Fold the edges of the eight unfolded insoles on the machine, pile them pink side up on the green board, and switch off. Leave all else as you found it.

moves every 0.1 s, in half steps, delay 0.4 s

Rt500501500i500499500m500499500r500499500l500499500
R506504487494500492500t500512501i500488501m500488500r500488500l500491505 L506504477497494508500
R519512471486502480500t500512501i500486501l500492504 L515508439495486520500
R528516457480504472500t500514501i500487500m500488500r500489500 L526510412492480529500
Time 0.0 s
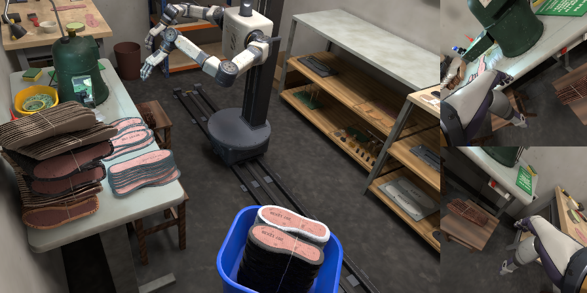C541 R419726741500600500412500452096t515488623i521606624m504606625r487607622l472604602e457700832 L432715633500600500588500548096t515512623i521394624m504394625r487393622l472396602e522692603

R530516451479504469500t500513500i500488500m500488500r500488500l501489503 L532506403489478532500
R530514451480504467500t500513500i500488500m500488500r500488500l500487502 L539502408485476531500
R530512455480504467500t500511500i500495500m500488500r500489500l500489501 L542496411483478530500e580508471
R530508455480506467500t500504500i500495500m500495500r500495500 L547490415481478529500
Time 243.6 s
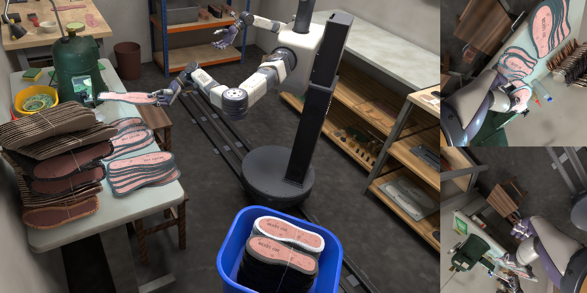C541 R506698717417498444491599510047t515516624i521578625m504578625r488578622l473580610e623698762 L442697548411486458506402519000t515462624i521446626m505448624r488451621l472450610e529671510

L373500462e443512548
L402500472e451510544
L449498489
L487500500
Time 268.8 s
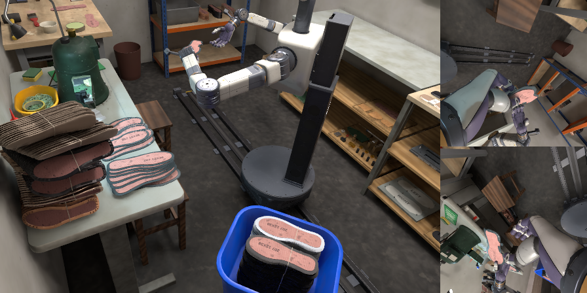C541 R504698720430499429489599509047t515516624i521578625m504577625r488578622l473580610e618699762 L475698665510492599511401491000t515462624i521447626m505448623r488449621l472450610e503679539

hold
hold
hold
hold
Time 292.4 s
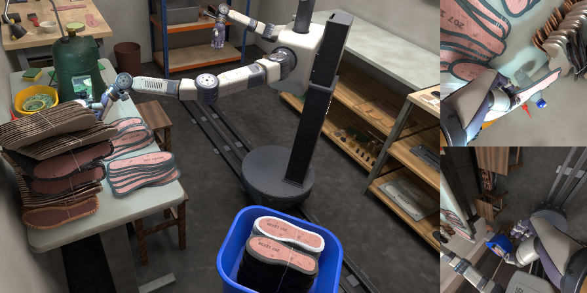C541 R507698707498498400486599499047t515516625i521578626m505578625r487578621l472580609e591700755 L378699518408496461498401515000t515462625i521447626m504448625r487451622l472450609e501676541

hold
hold
hold
hold
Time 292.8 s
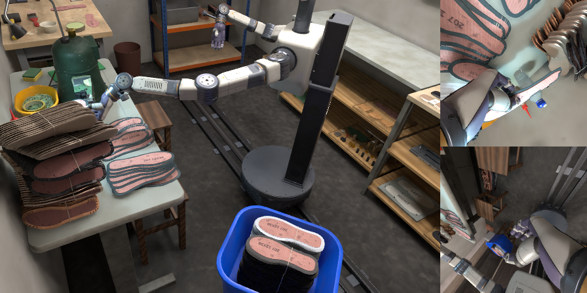C541 R507698707498498400486599499047t515516625i521578626m505578625r487578621l472580609e591700755 L378699518408496461498401515000t515462625i521447626m504448625r487451622l472450609e501676541

hold
hold
hold
hold
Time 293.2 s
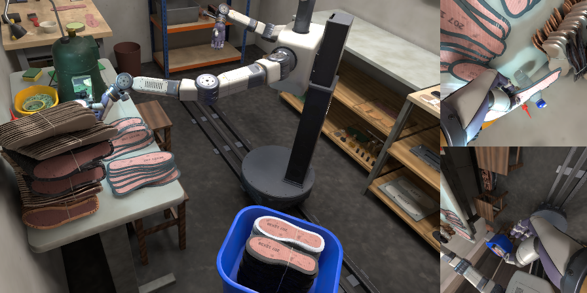C541 R507698707498498400486599499047t515516625i521578626m505578625r487578621l472580609e591700755 L379699518408496461498401515000t515462625i521447626m504448625r487451622l472450609e501676540

hold
hold
hold
hold
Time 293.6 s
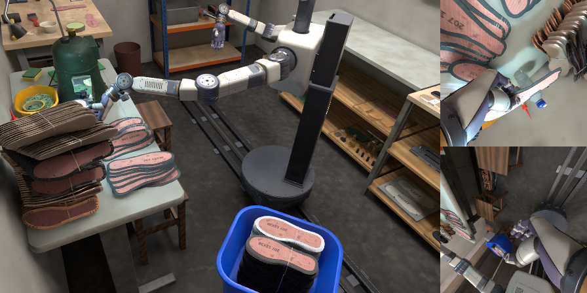C541 R507698707498498400486599499047t515516625i521578626m505578625r487578621l472580609e591700755 L379699518408496461498401515000t515462625i521447626m504448625r487451622l472450609e501676540

hold
hold
hold
hold
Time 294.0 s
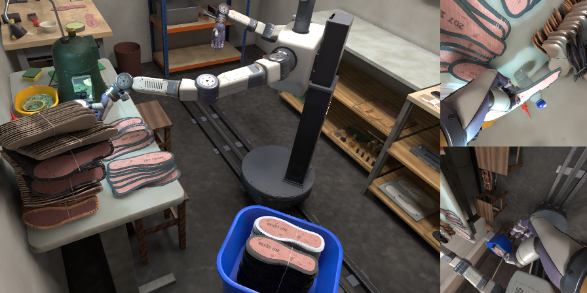C541 R507698707498498400486599499047t515516625i521578626m505578625r487578621l472580609e591700755 L378699518408496461498401515000t515462625i521447626m504448625r487451622l472450609e501676540

hold
hold
hold
hold
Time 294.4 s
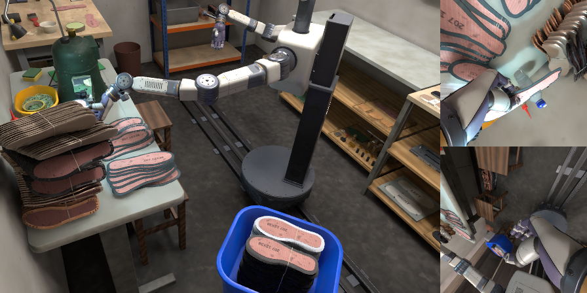C541 R507698707498498400486599499047t515516625i521578626m504578625r487578621l472580609e591700755 L378699518408496461498401515000t515462625i521447626m504448625r487451622l472450609e501676540

hold
hold
hold
hold
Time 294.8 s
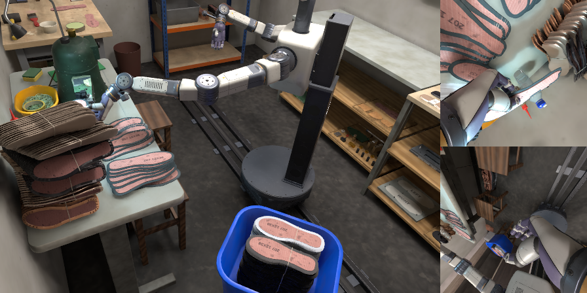C541 R507698707498498400486599499047t515516625i521578626m505578625r487578621l472580609e591700755 L378699518408496461498401515000t515462625i521447626m504448625r487451622l472450609e501676540

hold
hold
hold
hold
